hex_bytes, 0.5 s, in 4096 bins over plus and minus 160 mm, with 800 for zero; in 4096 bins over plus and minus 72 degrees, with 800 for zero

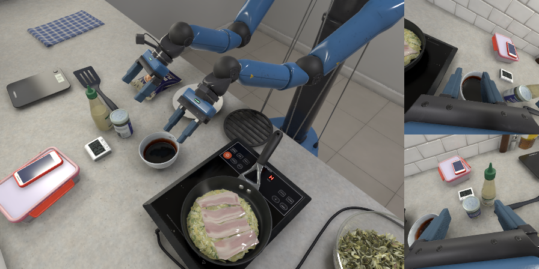R -216 538 624, -70 58 -43, -52 0 85, 94. L -71 546 445, -63 54 -55, -73 -19 65, 41. Camera 713, 1 78 63, 100 -1 0

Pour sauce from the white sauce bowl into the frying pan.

61C7F795080080080000061D78D947800800800900
